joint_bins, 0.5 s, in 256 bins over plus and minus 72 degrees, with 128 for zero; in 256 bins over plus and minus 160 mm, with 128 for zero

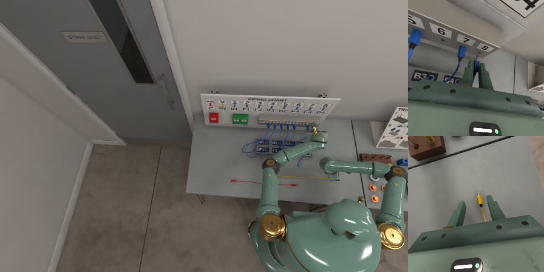R joints 93 29 -110 108 123 -130 41, 416 -218 52, -2 -54 -84, -100 3 0, 48. L joints 83 1 -78 69 60 -81 -81, 653 -75 159, 67 -19 -72, -2 -97 24, 13. Torso joints 321. Base. Camera 3 442 1520, 39 11 -91, 8 -99 -8

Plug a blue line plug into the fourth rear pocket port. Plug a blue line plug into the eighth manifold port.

128 128 128 128 128 128 128 112 128 127 128 125 128 129 126 0 128 128 128 128
